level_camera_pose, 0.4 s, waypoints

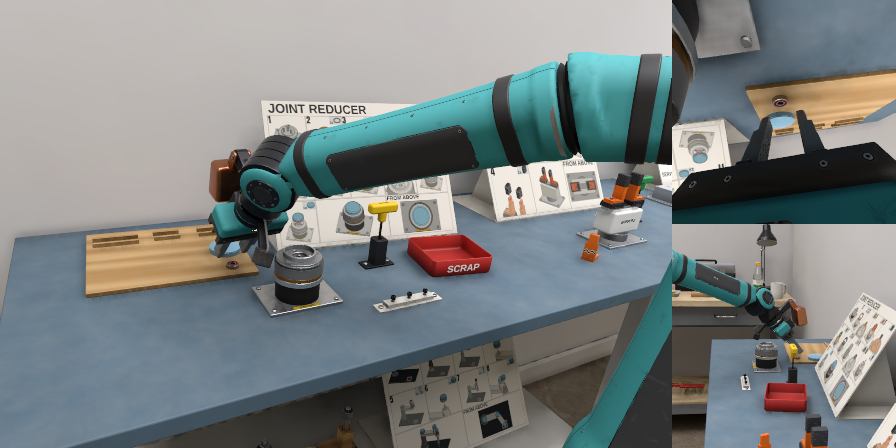R -149 362 764, -37 77 52, -82 0 -58, 35. Camera 1258, 3 37 93, 100 -8 0
R463590441463577552418500442035

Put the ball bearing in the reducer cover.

R463595441
